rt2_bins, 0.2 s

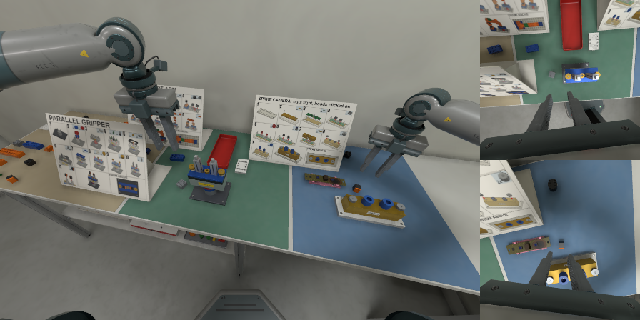R 540 -480 133, -1 0 -100, -52 -85 1, 38. L 519 218 271, 1 -1 -100, -13 -99 1, 38. Base. Head 0 46. Camera 136 -1 608, 69 0 -72, 0 -100 0

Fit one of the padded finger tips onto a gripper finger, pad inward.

0 130 126 121 128 128 137 178 124 172 135 129 129 137 179 128 128 128 128 128
